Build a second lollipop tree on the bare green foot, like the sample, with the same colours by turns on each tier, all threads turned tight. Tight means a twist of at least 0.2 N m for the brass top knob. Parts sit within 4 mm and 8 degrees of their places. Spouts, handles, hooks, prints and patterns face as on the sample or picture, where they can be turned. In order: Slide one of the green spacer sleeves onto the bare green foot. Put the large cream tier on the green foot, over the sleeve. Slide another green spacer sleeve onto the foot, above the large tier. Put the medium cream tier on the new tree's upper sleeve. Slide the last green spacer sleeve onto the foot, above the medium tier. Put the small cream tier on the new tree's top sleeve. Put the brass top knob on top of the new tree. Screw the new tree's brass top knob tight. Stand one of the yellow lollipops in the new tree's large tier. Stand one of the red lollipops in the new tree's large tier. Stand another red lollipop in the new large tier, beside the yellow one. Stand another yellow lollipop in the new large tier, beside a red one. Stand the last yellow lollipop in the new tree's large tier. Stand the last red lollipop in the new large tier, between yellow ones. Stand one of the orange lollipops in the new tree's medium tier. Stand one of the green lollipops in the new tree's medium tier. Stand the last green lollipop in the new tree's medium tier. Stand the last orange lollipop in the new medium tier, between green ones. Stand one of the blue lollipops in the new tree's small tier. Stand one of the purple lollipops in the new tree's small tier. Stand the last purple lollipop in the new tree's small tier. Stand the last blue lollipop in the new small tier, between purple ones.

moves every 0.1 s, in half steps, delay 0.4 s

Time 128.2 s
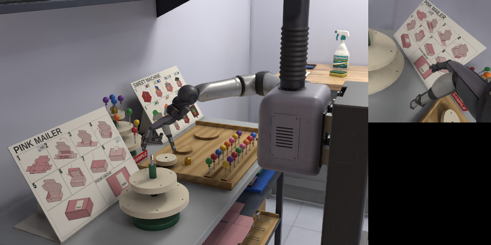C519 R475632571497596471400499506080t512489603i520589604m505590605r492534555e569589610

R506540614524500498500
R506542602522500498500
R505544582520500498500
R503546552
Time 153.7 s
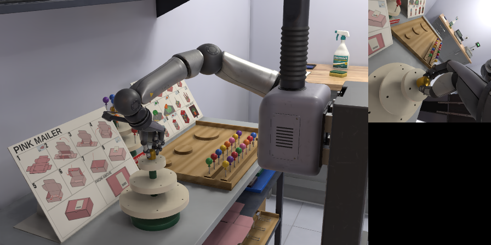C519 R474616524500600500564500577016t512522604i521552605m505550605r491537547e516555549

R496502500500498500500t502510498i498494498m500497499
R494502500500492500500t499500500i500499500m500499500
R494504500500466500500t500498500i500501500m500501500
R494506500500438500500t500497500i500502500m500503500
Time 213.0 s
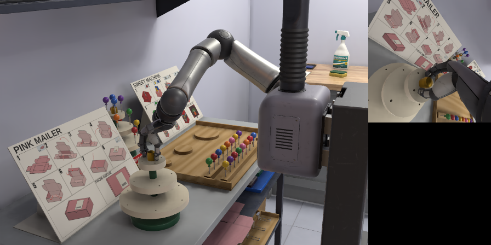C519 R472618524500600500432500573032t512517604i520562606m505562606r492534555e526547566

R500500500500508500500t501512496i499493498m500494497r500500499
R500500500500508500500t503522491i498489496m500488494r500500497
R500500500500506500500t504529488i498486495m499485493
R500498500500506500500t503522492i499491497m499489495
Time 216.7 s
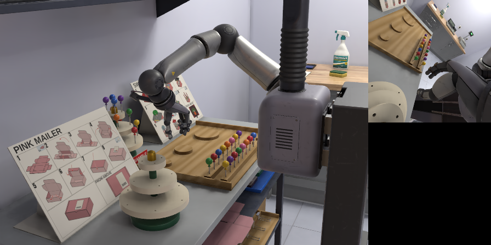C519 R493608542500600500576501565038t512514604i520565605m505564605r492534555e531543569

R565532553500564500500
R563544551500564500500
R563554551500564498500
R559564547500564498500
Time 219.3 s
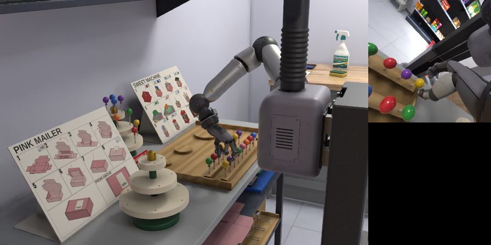C519 R531643574500600500578500437038t512514604i520565605m505564605r492534555e568558604

R504538494i500496500m500495500
Rt500503500i500496500m500495500
Rt500503500i500496500m500495500
Rt500503500i500496500m500495500
Rt500503500i500496500m500495500
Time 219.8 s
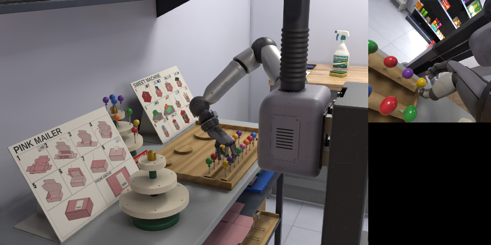C519 R531647573500600500578500437032t513517604i520562605m505561605r492534555e566559604

Rt500503500i500496500m500495500
Rt500499500i500496500m500500499
R500496498i500496500m500501499
R500478498t500506499i500499500m500497499
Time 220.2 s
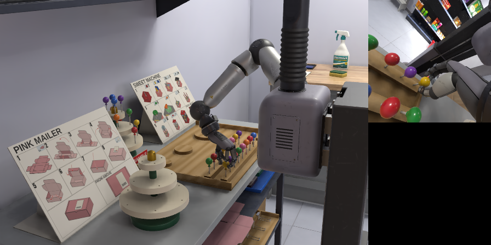C519 R531649573500600500578500437024t513520604i520558605m505556605r492534555e565560605

R500456498t501514497i499497499m500493498r500500498
R500438498
R500428498t501513497i499495498m500493498r500500497
R500424498t501513497i499494498
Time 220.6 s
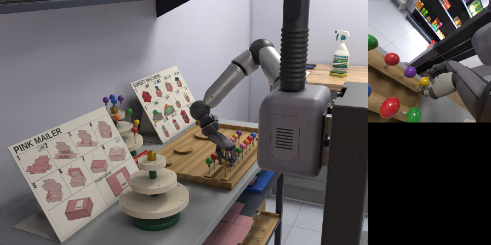C519 R531649573500600500578500437022t513519604i520553605m505554605r492534555e565560605

R500422498t501514496m500492497r500500498
R500422498r500500498
R500420498i499494498r500500498
R498414498t501515496r500500498
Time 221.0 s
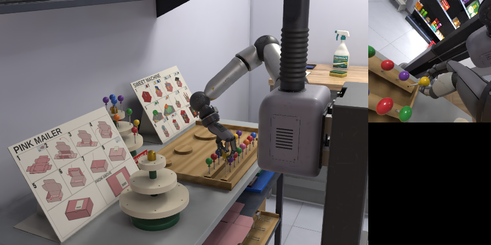C519 R531641573500600500578500437019t513522604i520554605m505552605r492534554e570556604

R498408498i499493498m499492496r500500498
R500420498m499491496r500501498
R500438496t501517495i499492498
R500464498t502519494m500490496r500501499
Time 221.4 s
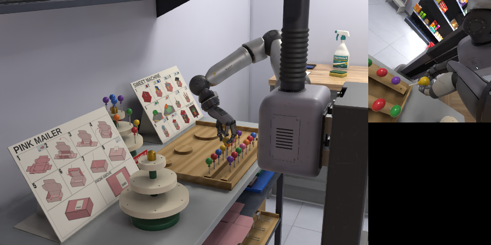C519 R531625573500600500578500437018t513522604i520554605m505552605r492534551e576552602

Rr500501499
hold
Ri498492497r500501499
hold
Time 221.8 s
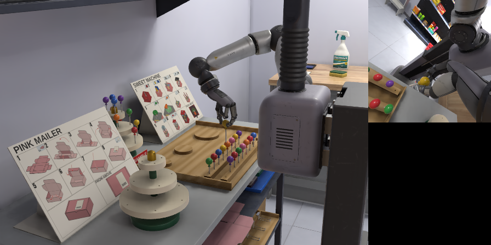C519 R531611573500600500578500437018t513522604i520554605m505552605r492535548e580548600

hold
hold
hold
R496500496500498500500
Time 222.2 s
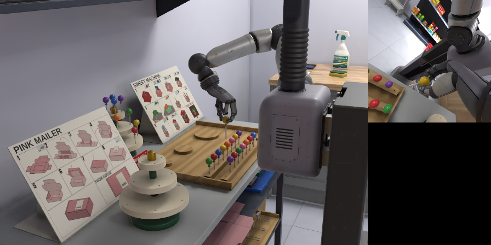C519 R531609573500600500578500437018t513522604i520554605m505552605r492536547e580548600

R492500496500492500500
R484498496500486500500
R476498496500478500500
R468498495500472500500t500518494e452478481
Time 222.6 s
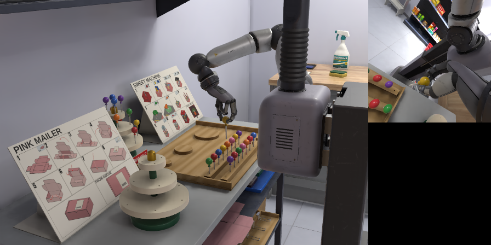C519 R531609573500600500578500437018t513522604i519554605m505552605r492536547e580548600

R462498493500464500500e441472473
R454494491502454500500e431468465
R446492487502444500500e423470457
R436490481500432502500e417470448
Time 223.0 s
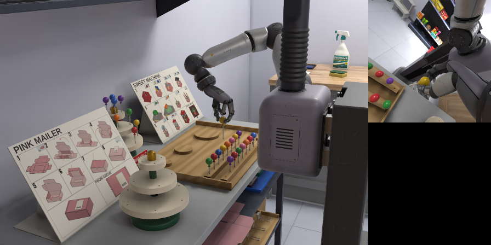C519 R528609573500600500584500446018t513522604i519554605m505552605r492536547e576546599

R428488473500420500500e415470436
R419482465500406500500e417468424
R417478454500394500500e424470413
R415474444500382502500e440468409
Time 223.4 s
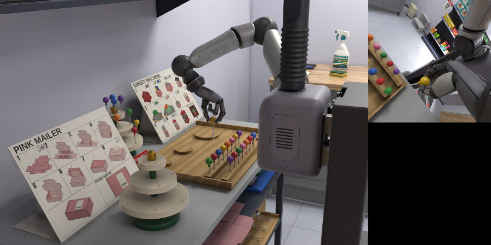C519 R519608572500600500596500473018t513522604i519554605m505552605r492536547e564541593

R419472435500374502500e456468411
R423470427500366500500e476466414
R426468417500358500500e495466424
R432468409500352500500e513468440
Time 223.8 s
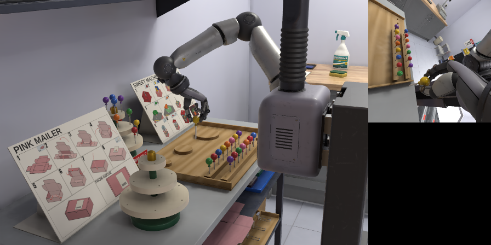C519 R505605566500600500595500532018t513522604i519554605m505552605r492536547e549536580

R440466401500346500500e527468459
R448468395500344500500e534474481
R456468391500346500500e534482501
R464470393500354502500e528492519
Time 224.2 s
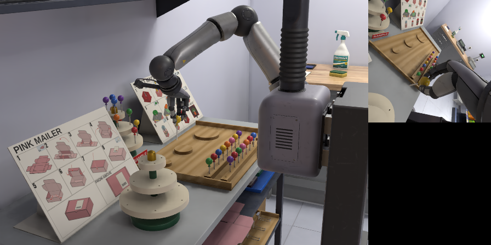C519 R490600552500600500538500593018t513522604i519554605m505552605r492536547e543530564

R472474396498364502500e519502534
R478476404498376500500i499492498m499489495e507512540
R484478414498392500500e493520540
R489480422498406500500e485524538
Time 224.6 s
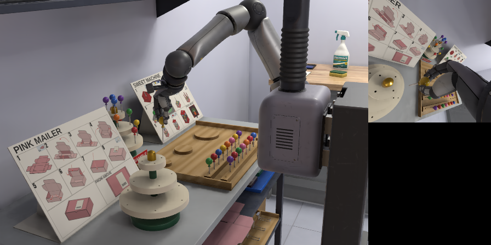C519 R481595533501600500446500584018t513522604i519554605m505552605r492536547e548525559

R491482432498420500500e479526534
R495486442498432500500e476528526
R495488450498442500500e476526522
R497488458498452500500
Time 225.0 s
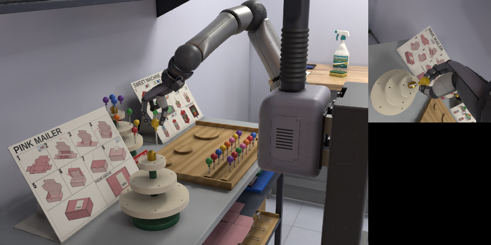C519 R477591518501600501405500531018t513523604i520554605m504552605r492536547e549526564

R499490466500462500500
R500494474500472500500t499517495
R500496480500480500500
R500496486498488500500
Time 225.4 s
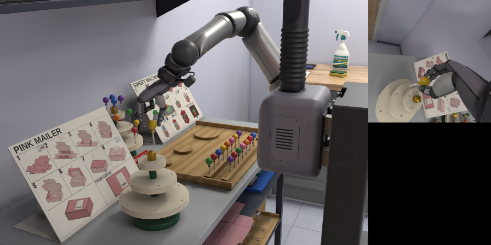C519 R476588506500600500402500482017t513523604i520554605m504552605r492536547e545531569

hold
hold
hold
hold
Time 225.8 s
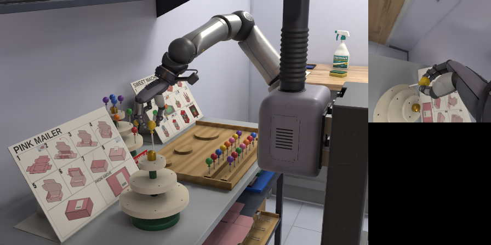C519 R476587502500600500406500465018t512522604i520553605m504552605r492536547e542534571

hold
R502500500
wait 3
R500504498
R500520498t502518495
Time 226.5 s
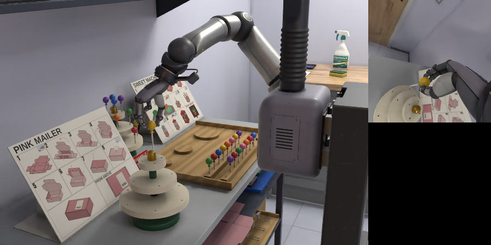C519 R476587501500600500407500464018t511522604i520553605m504552605r492536547e541535571

R500542498
R500568498
R500588498
R502602500502500500500
R502606500e474512480
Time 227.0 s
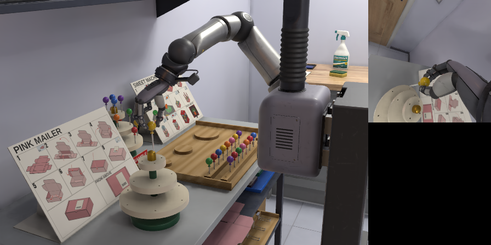C519 R476587501500600500407500464018t511522604i520553605m504552605r492536547e541535571

R502600498e472512479
R500588498e472516481
R500570498e474518484
R500552500e480516490
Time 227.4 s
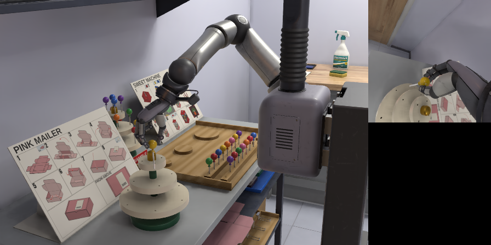C519 R476602501500600500407500464018t512522604i520553605m504551605r492536547e538537570

R502530500
hold
hold
hold
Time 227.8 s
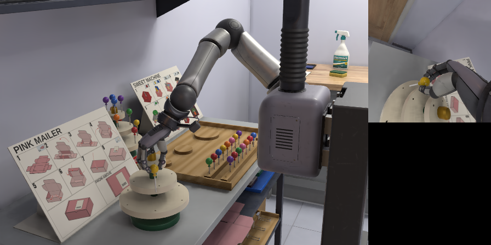C519 R476619501500600500407500464018t512522604i520553605m504551605r492536547e533540567

R496514496506500500500
R494530494510500500500
R492538492510500500500
R494538494
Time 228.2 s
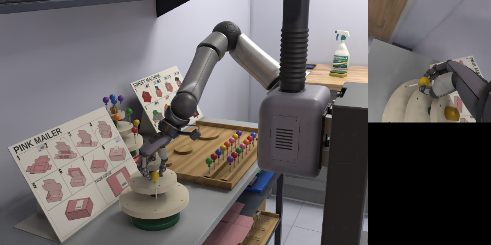C519 R476623502500600500407500464018t512522604i520553605m504551605r492536547e531541566

R496528496
R500520500
R500510500
hold
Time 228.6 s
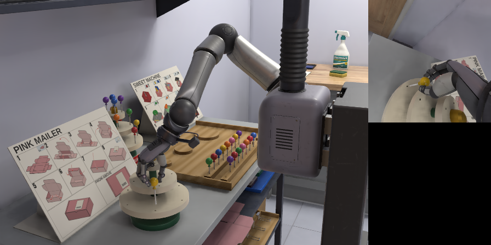C519 R475628501500600505407502464018t512522604i520553605m504551605r492536547e528542563

hold
hold
R502500500
R500502500
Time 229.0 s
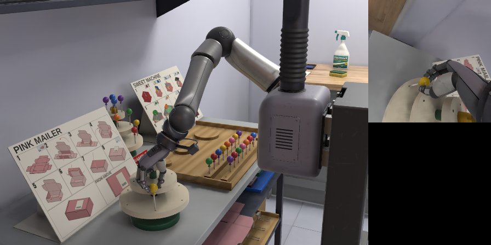C519 R474632501500600505407502464018t512522604i520553605m504551605r492536547e526544562

R500506500
R500508498
R500508498
hold
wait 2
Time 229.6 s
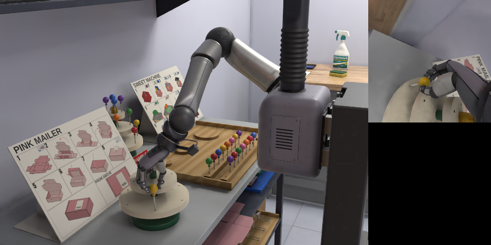C519 R474632501500600505407502464018t512522604i520553605m504551605r492536547e526545562

R502506500
R502514500
R502516500
R500510500
hold
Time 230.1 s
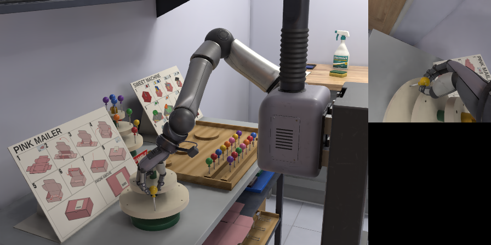C519 R474633501500600505407502464018t512522604i520553605m504551605r492536547e525545561

hold
Rt500514496i499494498m500492496
R500500498t500505499i500498500m500497499
R500498498t500499500i500501500m500501500
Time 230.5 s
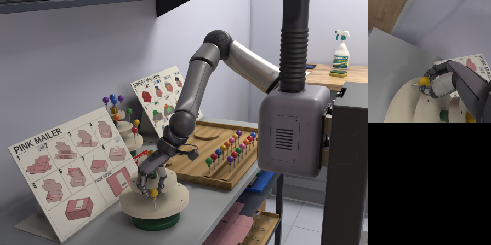C519 R474635501500600505407502464018t512522604i520553605m504551605r492536547e524547561

R500494498t500498500i500502500m500502500
R502476498t500497500i500503500m500503500
R502454498t500496500i500504500m500504500
R502442498t500493500i500509500m500511500r500499504
R502446498t501495500m501509500r500498505
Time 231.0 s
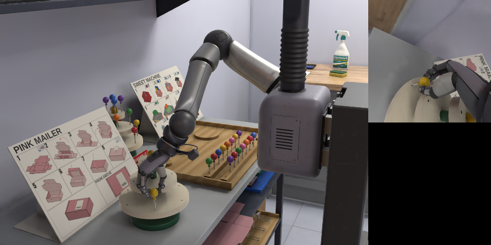C519 R474635501500600506407502464021t512520604i520554605m504553605r492536547e524547561

R500466500t501498500r500498506
Rm501502500r500499504
R500494500r500500503
R500498498r500500502
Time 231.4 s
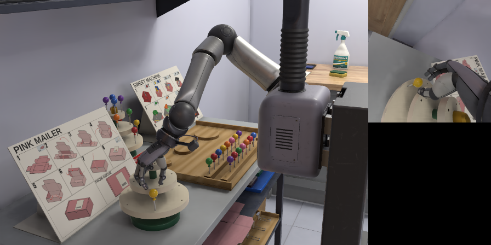C519 R475628501500600505407502464033t512515604i520561605m504560605r492535549e528543562

hold
hold
R498498500
R494492500496500504500
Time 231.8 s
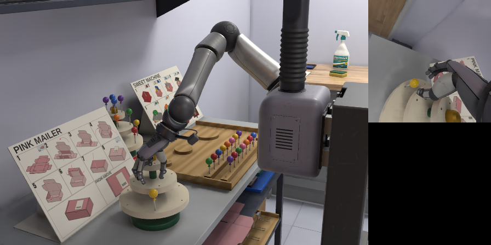C519 R475625501500600505407502464037t513514604i520564605m505564605r492534554e530540562

R488486502490498508500
R484478504486498512500
R478470506480498514500
R474460510476498518500
R470452515472496521500
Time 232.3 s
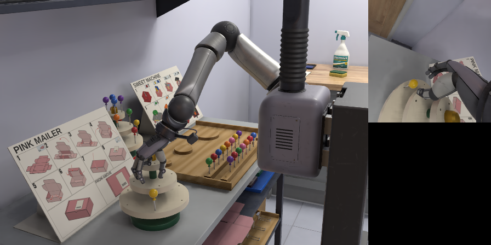C519 R474624501499600505407501464037t513514604i520565605m505564605r492534555e530540562

R472446521468494525500e525522568
R476442526466492525500e533524571
R483440532464488527500e539530575
R491438540466486527500e547536579
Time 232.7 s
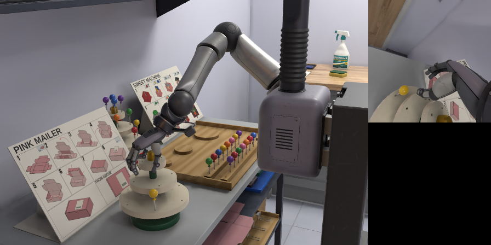C519 R469618502489599492408487463037t513514604i520565605m505564605r492534555e532542568

R501442550468486525500e555542581
R513448558470484523500e563546579
R525458566474482520500e571552577
R537472571480482518500e577556571
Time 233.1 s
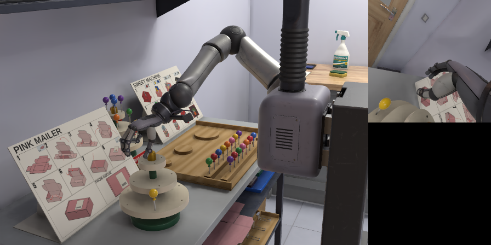C519 R465607507475592470414464463037t513514604i520565605m505564605r492534555e537546581

R547488577488482514500
R556506583496484510500e591562556
R562524587502486506500e597564548
R568544591510490500500e601564538
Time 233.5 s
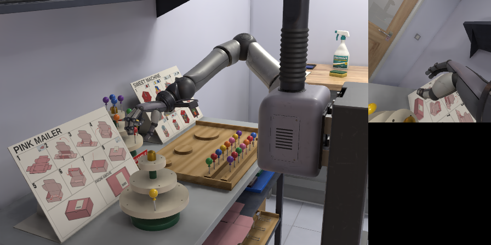C519 R467598517467581451424446463037t513514604i520565605m505564605r492534555e548554595

R570558593516494494500e600560526
R572570595522500488500e602560516
R572578597526506482500e600556506
R572584599530512477500e598554498
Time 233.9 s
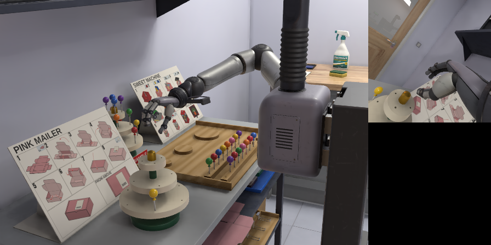C519 R477600533467577446431441458037t513514604i520565605m505564605r492534555e565565606

R572588599530518475500e596550490
R572586599532524475500
R572582595530526473500
R570574591530528473500
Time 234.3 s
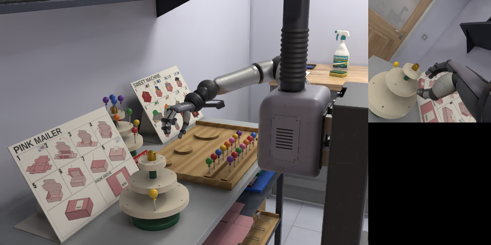C519 R491613551473586456427452452037t513514604i520565605m505564605r492534555e584576610

R566566585528530473500
R561558577526530476500e560526473
R557548567522528480500e552514473
R551540557520524482500e544512475
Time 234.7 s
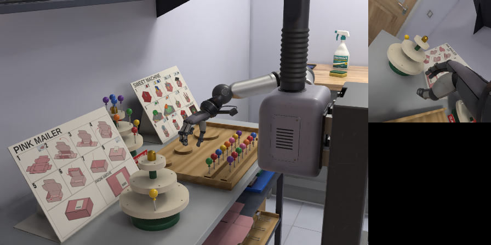C519 R503627567481595473415470456037t513514604i520565605m505564605r492534555e601585607

R543530545516522486500
R533522533512516488500
R520514522508512492500
R510506512
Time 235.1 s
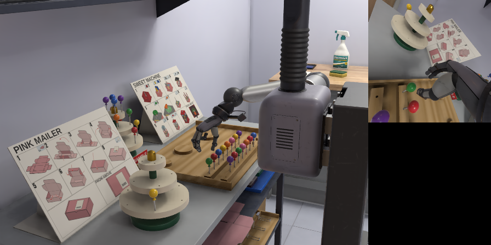C519 R516639584493599492405491471037t513514604i520565605m505564605r492534555e613590602

hold
hold
hold
hold
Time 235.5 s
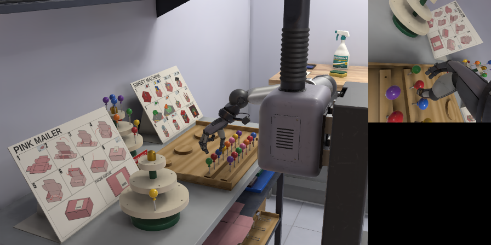C519 R522643590500600499402500480037t513514604i520565605m505564605r492534555e618592599

hold
R496500496
hold
hold
R498498498
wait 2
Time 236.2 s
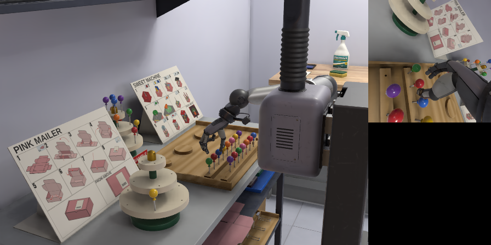C519 R522643590500600500402500481037t513514604i520565605m505564605r492534555e618592599

R500502498t500501500i500499500m500499500
R500522500t500505500i500495500m500495500
R500540500
R500536500t500505500i500495500m500495500
Rt500504500i500495500m500495500
Rt500504500i500495500m500495500
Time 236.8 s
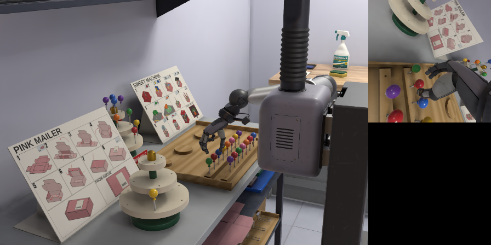C519 R522644590500600500402500481036t513515604i520564605m505564605r492534555e618592599

Rt500504500i500495500m500495500
Rt500504500i500495500m500495500
Rt500501500i500499500m500499500
Rt500508498i500497499m500497499
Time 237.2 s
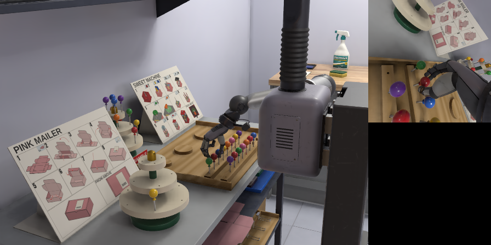C519 R522649591500600500402500481025t513520605i520558605m505558605r492534555e617591599

R498496500t501516495i499494498m500494497r500500498
R498476500t502521493i499490497m500491496
R498452498r500500497
R498432498i498489497m500490496
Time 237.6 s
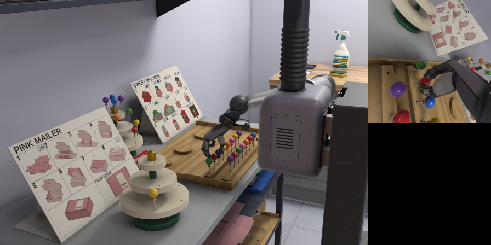C519 R522649590500600500402500481021t513521605i520555606m505554606r492534555e617591599

R498420498500502500500r500500498
R492406498500508500500r500500498
R478400494500512500500
R442418491500516500500r500500498
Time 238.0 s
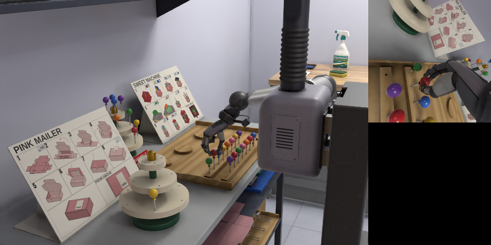C519 R522645591500600500402500481018t513524604i521554605m505554605r492534553e618592599

R406446488500520500500
R380470486500520500500r500501498
R372482484500520500500
R372484478500520500500
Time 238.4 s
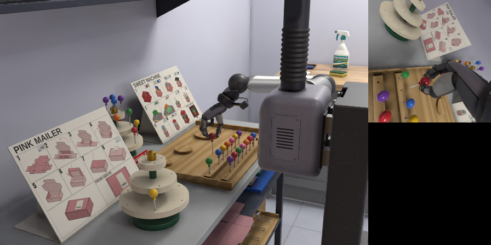C519 R521629590500600500401500485018t513523604i520554606m505553605r492534550e617591599

R375484472500520500500
R381482456502518502500r500501499e366458500
R389482442502518502500
R401482422500520502500
